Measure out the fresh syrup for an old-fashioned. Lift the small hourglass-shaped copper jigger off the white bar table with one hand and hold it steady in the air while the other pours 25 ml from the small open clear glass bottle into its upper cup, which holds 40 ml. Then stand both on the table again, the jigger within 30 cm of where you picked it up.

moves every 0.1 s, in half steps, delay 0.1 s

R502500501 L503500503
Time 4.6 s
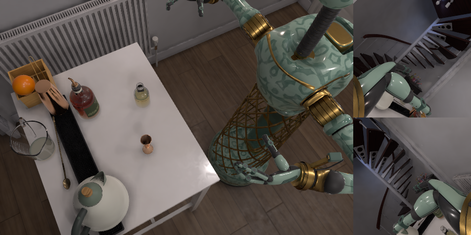C565 R509660415470491405405497530081t513490603i518589604m503590605e554707485 L547656304431489572572509569081t513510603i518411604m503411605e640692297

hold
R495500503498502499500
R481502508494506498500
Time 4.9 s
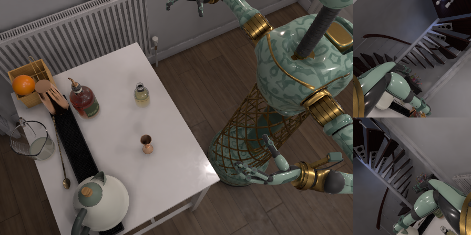C565 R509660415470491405405497530081t513490603i518589604m503590605e554707485 L547657304431489572572509569081t513510603i518411604m503411605e640692297

R467506512491512495500
R455510514491516492500
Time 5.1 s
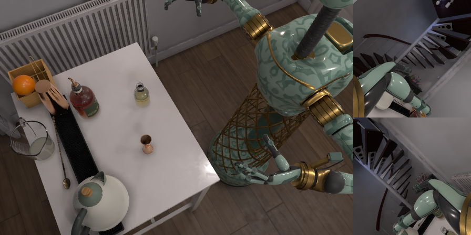C565 R507660415468490406405499532081t513490603i518589604m503590605e554706485 L547656304431489572572509569081t513510603i518411604m503411605e640692297

R443516515489518494500
R436522518488520495500
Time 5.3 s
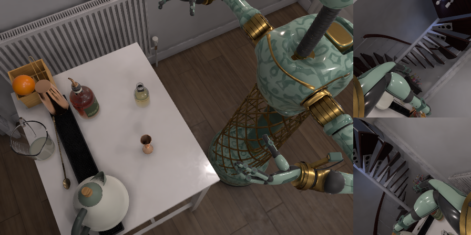C565 R499662417461487409408503539081t513490603i518589604m503590605e553705484 L547657304431489572572509569081t513510603i518411604m503411605e640692297

R432532519491522495500
R431540521493522496500e496488502
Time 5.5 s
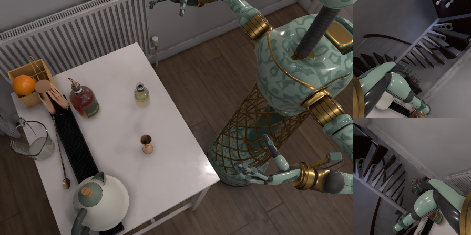C565 R491665419454484413411507546081t513490603i518589604m503590605e552705484 L547657304431489572572509569081t513510603i518411604m503411605e640692297

R434550518496522499500e494486501
R437562513502518501500e491488498
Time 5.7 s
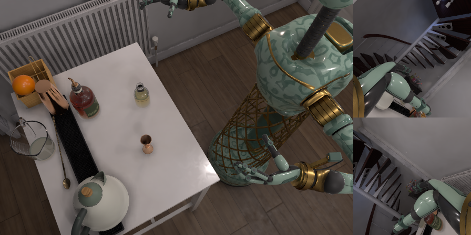C565 R485668421448483416415509551081t513490603i518589604m503590605e552704484 L547657304431489572572509569081t513510603i518411604m503411605e640692297

R444572508506514502500e488490495
R456584503512508502500e486492491
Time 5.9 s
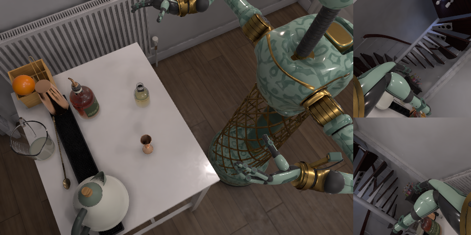C565 R478675422443482420418508557081t513490603i518589604m503590605e551703484 L547656304431489572571509569081t513510603i518411604m503411605e640692297

R468594495514502501500e488492495
R480600489518496500500
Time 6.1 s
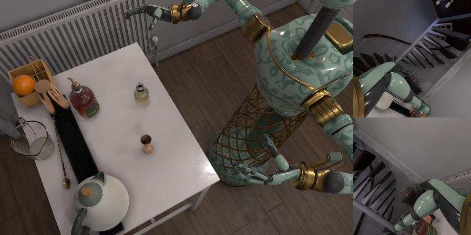C565 R471687423440486421420504560081t513490603i518589604m503590605e550702483 L546656304431489572571509569081t513510603i518411604m503411605e640692297

R493606486523490498500
R506610484525484495500
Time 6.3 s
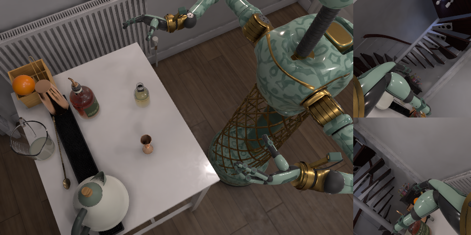C565 R469696421441490420419501559081t513490603i518589604m503590605e549702483 L546657304431489572571509569081t513510603i518411604m503411605e641692297

R517612486525480492500
R526608488523480488500
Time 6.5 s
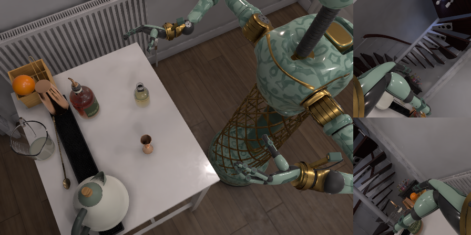C565 R470709419446499416416497554081t513490603i518589604m503590605e549702483 L547657304431489572572509569081t513510603i518411604m503411605e641692297

R530600491521480487500
R534588494520480488500
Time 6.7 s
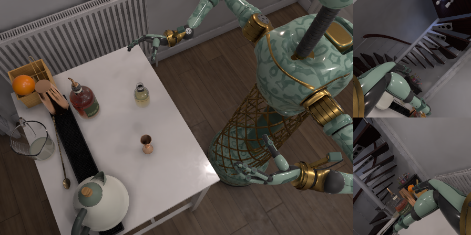C565 R473724417455511411411497545081t513490603i518589604m503590605e548702482 L547656304431489572572509569081t513510603i518411604m503411605e641692297

R531576497517484488500
R526558500513488490500
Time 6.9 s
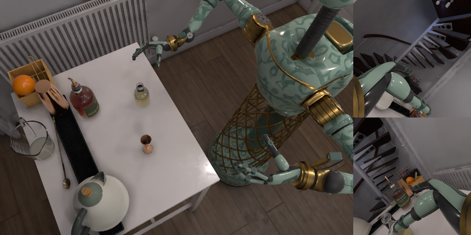C565 R477734417462519409408497538081t513490603i518589604m503590605e547702482 L547656304431489572572509569081t513510603i518411604m503411605e641692297

R520538501509490492500
R513518500
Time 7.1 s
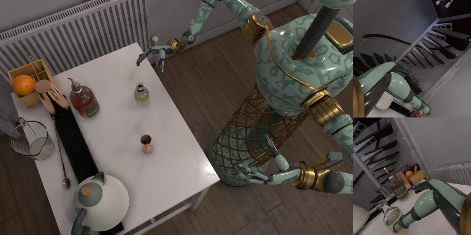C565 R480740417467524409406499534081t513490603i518589604m503590605e547702482 L547657304431489572572509569081t513510603i518411604m503411605e640692297

hold
hold
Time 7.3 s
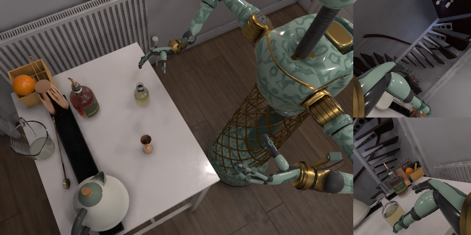C565 R481742417468525409406500533081t513490603i518589604m503590605e547702482 L547657304431489572572509569081t513510603i518411604m503411605e640692297

hold
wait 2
R503498503
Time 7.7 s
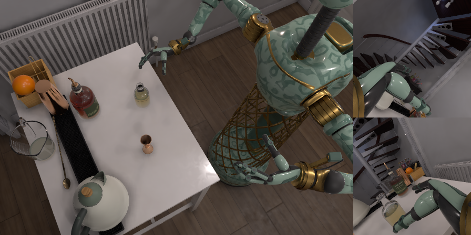C565 R481742417468526409406500533081t513490603i518589604m503590605e547702482 L547657304431489572572509569081t513510603i518411604m503411605e640692297

hold
hold
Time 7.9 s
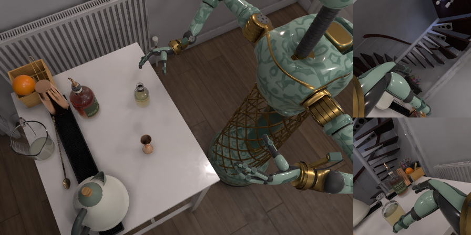C565 R481741417468526409406500533081t513490603i518589604m503590605e548702482 L547657304431489572572509569081t513510603i518411604m503411605e640692297

L493508499498500499500t500498501i500502501m500502500
L477520497497498495500t500490501i500510501m500511500
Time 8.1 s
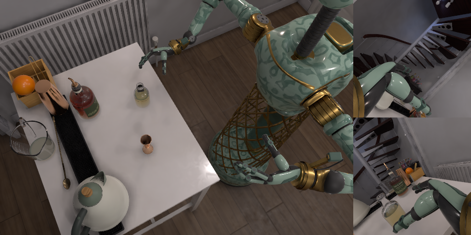C565 R481741417468525409406500533081t513490603i518589604m503590605e548702482 L546657304431490572572509569081t513510603i518411604m503411605e640692297

L455538494495496491500t500489501i500511501m500512500
L436556496493496489500t500487500i500512500m500512500
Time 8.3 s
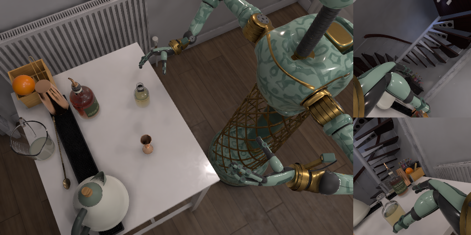C565 R481741417468526409406500533081t513490603i518589604m503590605e547702482 L543660303431493572571508570076t513505605i518417606m503416605e639691297

L429566498492494488500t500496500i500501500m500501500
L431570503492494488500t500483500i500510500m500506500
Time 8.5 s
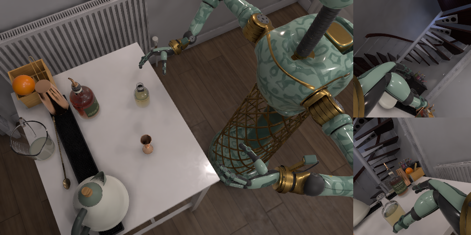C565 R481741417468526409406500533081t513490603i518589604m503590605e547702482 L534667303429498571570507571062t513498605i518424605m503423605e635688296

L436570509492494488500t500496500i500502500m500501500
L439572515492494488500t501482499i500512500m500507500
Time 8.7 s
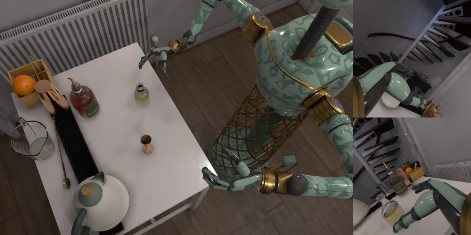C565 R481742417468526409406500533081t513490603i518589604m503590605e548702482 L524677304428505569569505572051t513490605i518428606m504425605e626686294

L442574517492494488500t500504500i500499500m500502500
L445576522492496488500
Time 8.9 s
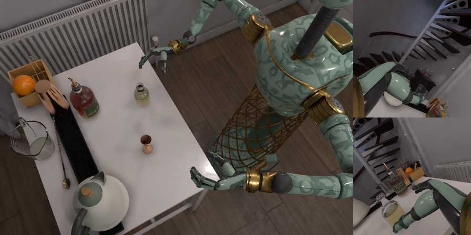C565 R481741417468526409406500533081t513490603i518589604m503590605e548702482 L517686306427510567568505573043t513485605i518431606m504427605e620684294

L450578526492496488500
R503498500 L452580530493494486500e432484514
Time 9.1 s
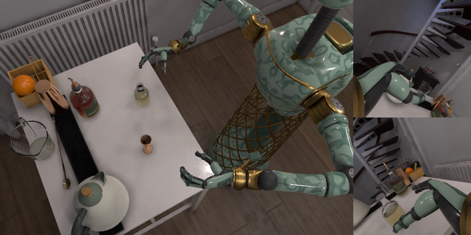C565 R481741417468526409406500533081t513490603i518589604m503590605e548702482 L511695308427516566567504574052t513492605i518428606m504427605e613682295

L458580533493494486500
L464582538490494487500
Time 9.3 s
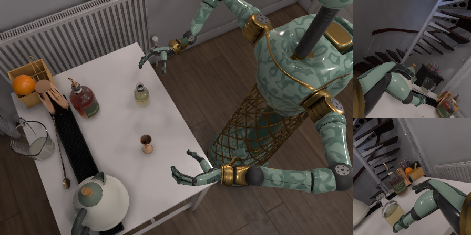C565 R481741417468526409406500533081t513490603i518589604m503590605e548703482 L507702311426520564566503575053t513493605i518427606m504427605e609682296

L469582541490494487500
L474582544491494485500
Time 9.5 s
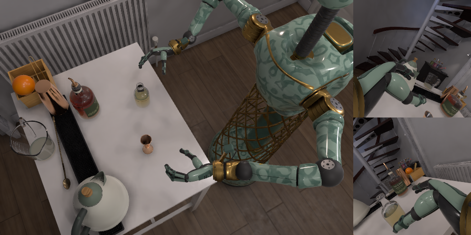C565 R481741417468526409406500533081t513490603i518589604m503590605e548703482 L501714317426527561564502577054t513493605i518427606m504427605e598680300

L482582544491494485500
L486580545490494487500
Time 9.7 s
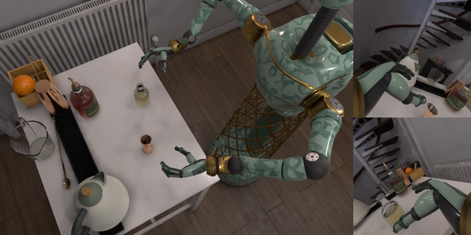C565 R481741417468526409406500533081t513490603i518589604m503590605e548703482 L499721320426532559563501578054t513493605i518427606m504427605e594680302

L493570541490496487500
L500554531492496488500
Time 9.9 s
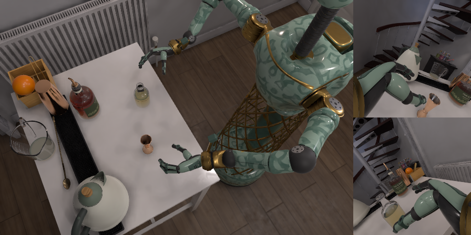C565 R481742417468525409406500533081t513490603i518589604m503590605e548703482 L497732327427539556561501579054t513493605i518427606m504427605e584681309

L503536521496498492500e467502530
L505520512499498494500e474496528
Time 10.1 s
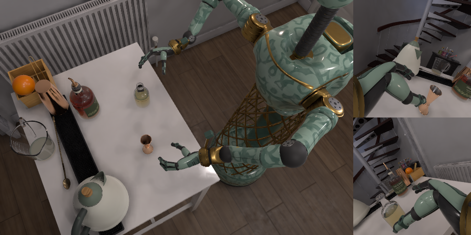C565 R481741417468525409406500533081t513490603i518589604m503590605e548703482 L497736329428543555560500580054t513493605i518427606m504427605e580681312

L505508504e483496520
L504502501498500499500e492500509
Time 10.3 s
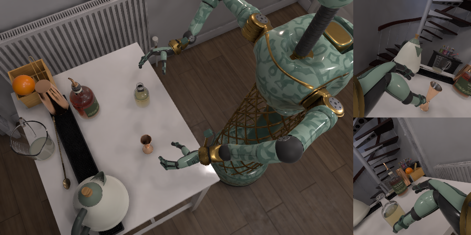C565 R481742417468526409406500533081t513490603i518589604m503590605e548702482 L497737330428543554560500580054t513493605i518427606m504427605e579680313

hold
L503498500
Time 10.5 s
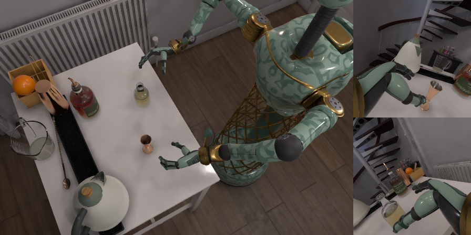C565 R481741417468525409406500533081t513490603i518589604m503590605e548703482 L498737330428544554560500580054t513493605i518427606m504427605e579680314

R504500498 L502500501
R501508493 L496506502500502500500
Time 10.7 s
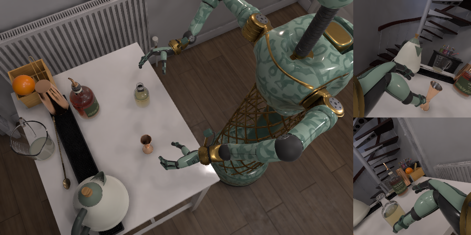C565 R481742417468525409406500533081t513490603i518589604m503590605e548703482 L497737330428544554560500580054t513493605i518427606m504427605e578680315

R494518485 L486514504500506500500
R486534470501500498500 L470528511502512501500
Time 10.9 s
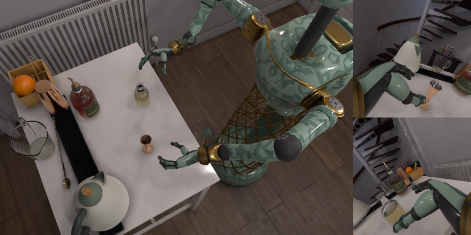C565 R480743416468525409406500533081t513490603i518589604m503590605e546702481 L496738330429544555561500579054t513493605i518427606m504427605e578681315

R480546455 L455540517502514501500
R477544443 L450540523500512500500
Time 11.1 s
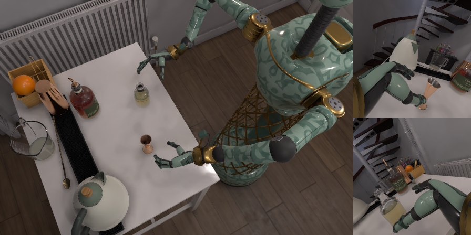C565 R478748412468526409406500533081t513490603i518589604m503590605e539700477 L492742332432544559565500576054t513493605i518427606m504427605e576685315

R478534435 L451530532500510500500
R481518435 L455516538499506502500
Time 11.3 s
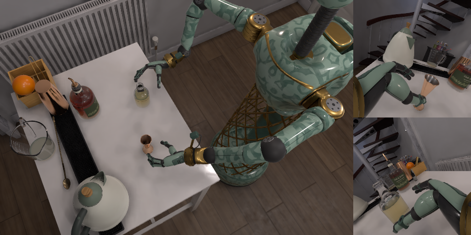C565 R475753405469526409405501533081t513490603i518589604m503590605e530700467 L485747335435544562569500573054t513493605i518427606m504427605e573692318

R485506439 L463506542
R489502450 L472500537
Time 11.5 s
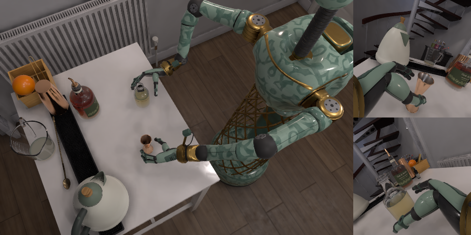C565 R472754398469526409405501533081t513490603i518589604m503590605e525701460 L480748339436544563570500572054t513493605i518427606m504427605e570697322

R492500462 L482500529
R496498473 L489498520
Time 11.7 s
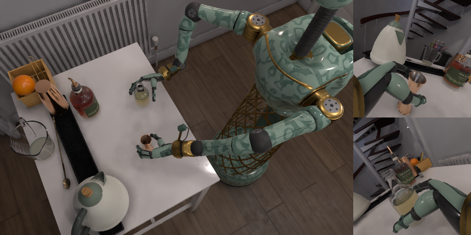C565 R471755393468526409406500533081t513490603i518589604m503590605e522702454 L476748343436544563570500572054t513493605i518427606m504427605e567700327

R498498483 L494498511
R502500491
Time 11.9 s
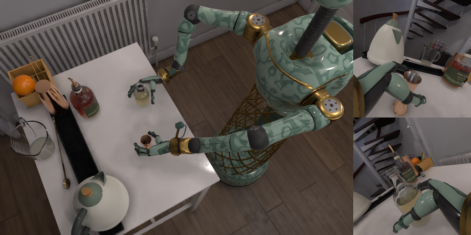C565 R470755390468526409406500533081t513490603i518589604m503590605e521702451 L474749345436544563570500572054t513493605i518427606m504427605e566702330

L506498502500500500500
R503498500
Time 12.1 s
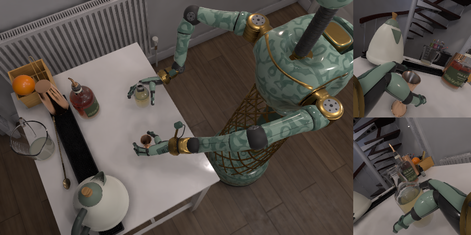C565 R470755390468526409406501533081t513490603i518589604m503590605e521702451 L474749345436544563570500572054t513493605i518427606m504427605e566702330

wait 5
R506498499
hold
hold
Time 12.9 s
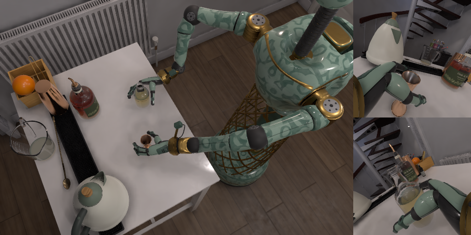C565 R470755390468526409406500533081t513490603i518589604m503590605e521702451 L474749345436544563570500572052t513492605i518428606m504428605e566702331

hold
Lm500501500
Lt500496500i500502500m500502500
Lt500501500i500499500m500501500
Lt500496500i500502500m500502500
Lt500499500
Lt500498500
Lt500493499i500504499m500503499
Lt500499500i500500499m500501500
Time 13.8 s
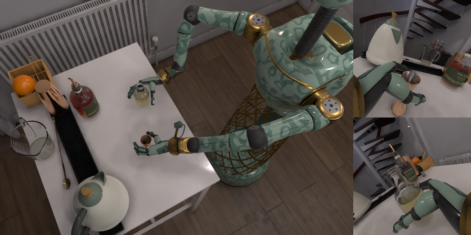C565 R470755390468526409406500533081t513490603i518589604m503590605e521702451 L474749345436544563570500572049t513491605i518429606m504430605e566702331

Lt500502500i500500499
Lt500504500i500499500m500499500
